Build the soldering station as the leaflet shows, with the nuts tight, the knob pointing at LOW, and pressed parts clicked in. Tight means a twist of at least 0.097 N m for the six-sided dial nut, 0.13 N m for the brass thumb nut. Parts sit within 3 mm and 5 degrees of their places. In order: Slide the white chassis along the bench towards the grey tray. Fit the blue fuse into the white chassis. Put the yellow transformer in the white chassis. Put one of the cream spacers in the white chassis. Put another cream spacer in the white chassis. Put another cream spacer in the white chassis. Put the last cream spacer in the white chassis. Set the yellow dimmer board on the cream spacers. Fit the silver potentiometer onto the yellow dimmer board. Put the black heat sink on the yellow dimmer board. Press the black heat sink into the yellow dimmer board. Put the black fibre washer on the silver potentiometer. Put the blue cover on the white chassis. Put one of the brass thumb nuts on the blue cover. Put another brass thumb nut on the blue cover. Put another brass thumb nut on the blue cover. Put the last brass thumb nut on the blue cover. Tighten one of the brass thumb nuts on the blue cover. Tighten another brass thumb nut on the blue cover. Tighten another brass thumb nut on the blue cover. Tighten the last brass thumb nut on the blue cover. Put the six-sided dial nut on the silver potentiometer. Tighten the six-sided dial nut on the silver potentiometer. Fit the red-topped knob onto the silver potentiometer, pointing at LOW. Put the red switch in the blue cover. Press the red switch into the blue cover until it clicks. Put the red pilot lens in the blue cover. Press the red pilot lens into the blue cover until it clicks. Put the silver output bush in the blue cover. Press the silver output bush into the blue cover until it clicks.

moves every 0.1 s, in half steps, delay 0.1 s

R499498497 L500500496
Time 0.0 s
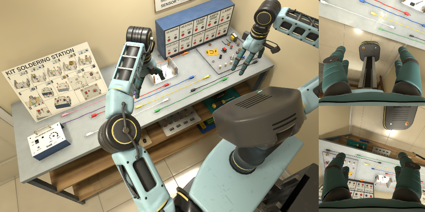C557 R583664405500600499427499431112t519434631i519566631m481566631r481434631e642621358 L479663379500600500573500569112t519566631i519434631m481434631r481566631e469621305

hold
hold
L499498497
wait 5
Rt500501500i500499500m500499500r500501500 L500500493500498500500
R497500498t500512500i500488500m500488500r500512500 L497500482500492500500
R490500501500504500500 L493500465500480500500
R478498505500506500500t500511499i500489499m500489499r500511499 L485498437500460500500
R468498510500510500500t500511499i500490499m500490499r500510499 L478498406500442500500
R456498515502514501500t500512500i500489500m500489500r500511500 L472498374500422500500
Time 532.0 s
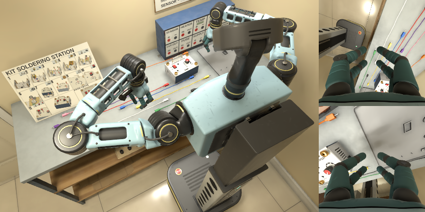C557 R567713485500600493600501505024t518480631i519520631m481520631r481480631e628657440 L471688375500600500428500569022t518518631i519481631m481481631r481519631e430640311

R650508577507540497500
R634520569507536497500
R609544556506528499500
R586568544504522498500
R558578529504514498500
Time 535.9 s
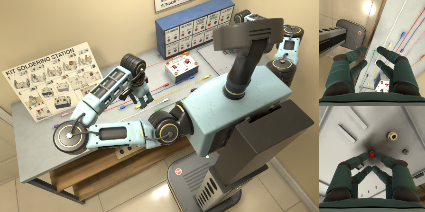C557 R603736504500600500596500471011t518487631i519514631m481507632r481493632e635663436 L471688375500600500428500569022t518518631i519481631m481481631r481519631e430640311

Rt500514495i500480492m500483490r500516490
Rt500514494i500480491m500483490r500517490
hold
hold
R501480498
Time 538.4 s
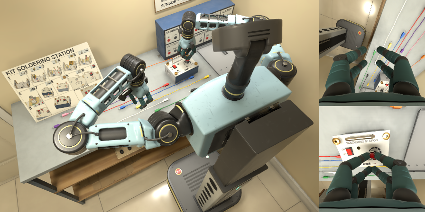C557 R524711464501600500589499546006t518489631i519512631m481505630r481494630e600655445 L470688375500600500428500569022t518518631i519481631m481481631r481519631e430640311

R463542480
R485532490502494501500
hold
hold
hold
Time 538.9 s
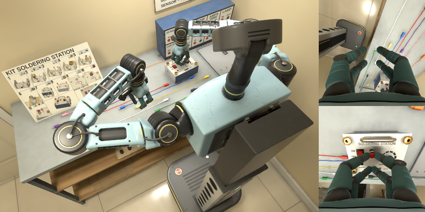C557 R518717461501600500586499552006t518489631i519512631m481505630r481494630e593659445 L470688375500600500428500569022t518518631i519481631m481481631r481519631e430640311

hold
hold
hold
R503500499
R504500500
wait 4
R502502497
R500508496503500499500
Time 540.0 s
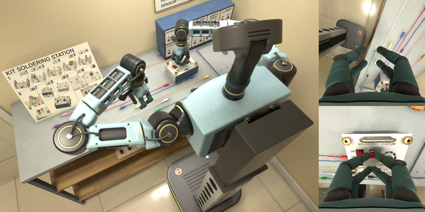C557 R518718461500600500586499552006t518489631i519512631m481505630r481494630e593659445 L470688375500600500428500569022t518518631i519481631m481481631r481519631e430640311

R500510496
R499512497
R501512498
R501514498
R501514498
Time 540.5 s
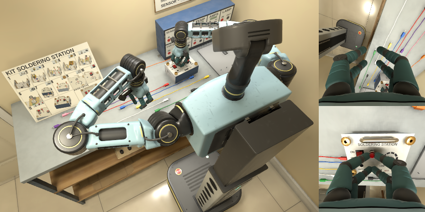C557 R518719461501600501586499552006t518489631i519512631m481505630r481494630e592660444 L470688375500600500428500569022t518518631i519481631m481481631r481519631e430640311

R501514498
R503514499
R503512499
R504508498
R503498499
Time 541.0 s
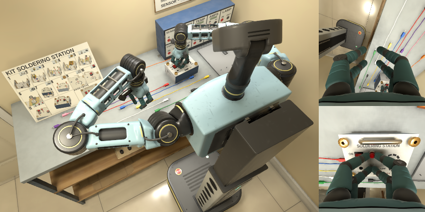C557 R518722461501600501586499552006t518490631i519512631m481505630r481494630e592661444 L470688375500600500428500569022t518518631i519481631m481481631r481519631e430640311

hold
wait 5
Rt500509496i500485493m500487493r500512493
Rt500503499i500495498m500496498r500504498
Rt500499500i500501500m500501500r500499500
Rt500497500i500503500m500503500r500497500
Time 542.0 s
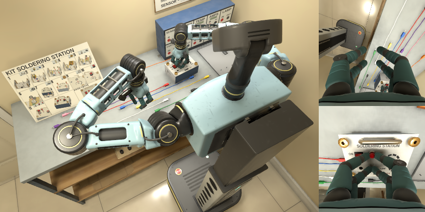C557 R518722461501600501586499552007t518489631i519513631m481505630r481494630e592661444 L470688375500600500428500569022t518518631i519481631m481481631r481519631e430640311

R504500498t500495500i500505500m500505500r500495500
Rt500494500i500506500m500509500r500492500
Rt500496500i500502500r500493501
Rm500506501r500495501
R501498498t500497501r500496501
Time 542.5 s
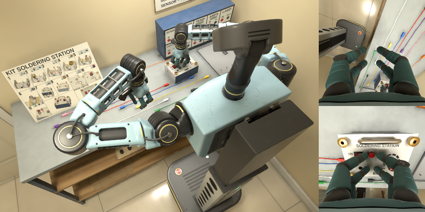C557 R518722461501600501586499552018t518484630i519518631m481513631r481486630e593661444 L471688375500600500428500569022t518518631i519481631m481481631r481519631e430640311

R499490497t500496501i500499500r500496501
R499480497r500496501
R501476498m500501500r500498500
R501476498r500500499
R504484500t500501500r500501500
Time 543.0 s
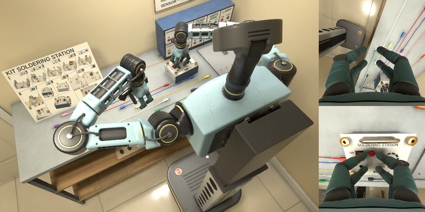C557 R518720461501600502586499552020t518481631i519517631m481516631r481482631e592660444 L470688375500600500428500569022t518518631i519481631m481481631r481519631e430640311

R503492502497500501500t500502500
R503498502
hold
Rt500501500
hold
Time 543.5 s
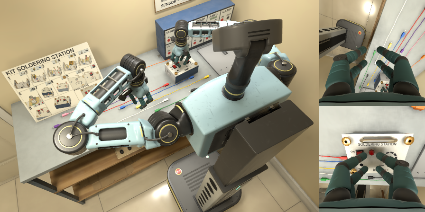C557 R518718461501600500586499552018t518482631i519517631m481517631r481483631e593660445 L470688375500600500428500569022t518518631i519481631m481481631r481519631e430640311

Rt500506500i500495500m500495500r500505500
hold
Rt500506500i500495500m500495500r500506500
Rt500506500i500495500m500494500r500506500
Rt500506500i500495500m500494500r500506500
Rt500506500i500495500m500494500r500506500
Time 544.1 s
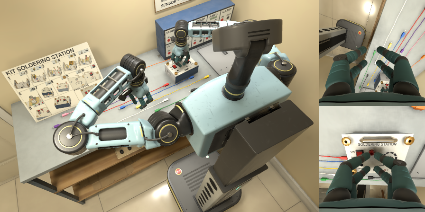C557 R518718461501600500586499552005t518490631i519512631m481511631r481489631e593660445 L470688375500600500428500569022t518518631i519481631m481481631r481519631e430640311

Ri500495500m500495500r500505500
Rt500503498i500496498m500496498r500504498
Rt500508496i500489495m500489495r500511495
Rt500505498i500494497m500493497r500507497
Ri500494498
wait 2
R503500499t500503499i500494498m500494498r500506498
R503504499t500503498
R503510499499500502500m500495497r500505497
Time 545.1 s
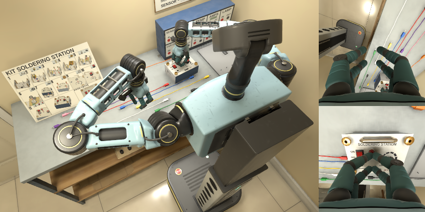C557 R518718461501600500586499552000t518495631i519508631m481506631r481494631e593660445 L470688375500600500428500569022t518518631i519481631m481481631r481519631e430640311

R503512499i500495497m500495497r500505497
R503516499
R504518500t500506498i500490495m500490495r500510495
R504522500t500513493i500478488m500479488r500521488
R504524500t500514493i500476487m500477487r500523487
